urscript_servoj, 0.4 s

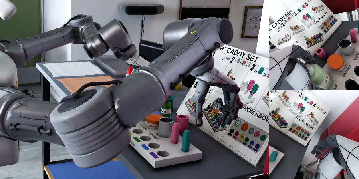R joints 63 103 -36 104 -86 77 -150, 528 -429 173, 0 0 -100, 100 -9 0, 62, tips 12 12 134, 26 90 135, 7 89 135, -11 43 71. L joints 96 41 -68 126 68 -87 87, 541 -57 103, 0 0 -100, -94 34 0, 68, tips 12 -9 134, 26 -93 136, 7 -93 135, -11 -43 69. Torso joints 487. Base. Camera -56 -1136 525, 44 85 -31, 90 -44 6
servoj([1.0914, 1.7915, -0.6358, 1.8191, -1.5090, 1.3392, -2.6267]) # right
rq_move(103) # right
set_thumb([0.012, 0.012, 0.134]) # right
set_index([0.026, 0.090, 0.135]) # right
set_middle([0.007, 0.089, 0.135]) # right
set_ring([-0.011, 0.043, 0.071]) # right
servoj([1.6795, 0.7091, -1.1856, 2.1997, 1.1786, -1.5228, 1.5205]) # left
rq_move(87) # left
set_thumb([0.012, -0.009, 0.134]) # left
set_index([0.026, -0.093, 0.136]) # left
set_middle([0.007, -0.093, 0.135]) # left
set_ring([-0.011, -0.043, 0.069]) # left
set_torso([0.487])
set_base([0.000, 0.000, 0.0000])

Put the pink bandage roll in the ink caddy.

servoj([1.1007, 1.7721, -0.6337, 1.8199, -1.5158, 1.3502, -2.6243]) # right
rq_move(94) # right
set_thumb([0.012, 0.010, 0.134]) # right
set_index([0.026, 0.092, 0.135]) # right
set_middle([0.007, 0.091, 0.135]) # right
set_ring([-0.011, 0.043, 0.072]) # right
servoj([1.6884, 0.7109, -1.1768, 2.1944, 1.1928, -1.5261, 1.5152]) # left
rq_move(85) # left
set_thumb([0.012, -0.008, 0.134]) # left
set_index([0.026, -0.094, 0.136]) # left
set_middle([0.007, -0.094, 0.135]) # left
set_ring([-0.011, -0.044, 0.070]) # left
